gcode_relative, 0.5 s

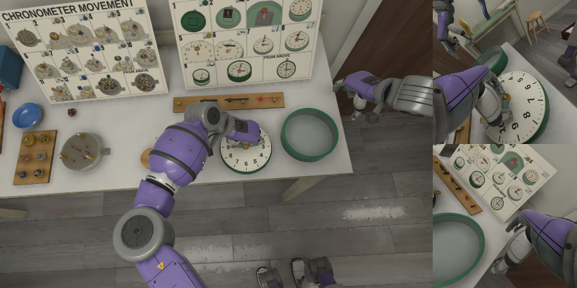R 561 -199 103, 0 0 -100, 99 13 0, 56, tips 15 -2 125, 15 95 125, 6 44 74, -10 40 66. L 538 90 24, 0 0 -100, 19 98 0, 6, tips 19 -32 105, 18 -61 108, 6 -45 63, -10 -43 56. Base. Camera 300 179 777, 33 0 -94, -24 -97 -8

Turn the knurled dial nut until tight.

T1 G91 G1 X0.0 Y0.0 Z0.0 A0.0 B0.0 C0.0 S55.7
T2 G91 G1 X0.2 Y-0.5 Z1.1 A-0.4 B0.2 C3.4 S0.0
T2 M100 (thumb) 0.5 1.8 0.8
T2 M100 (index) 0.4 -2.1 1.5
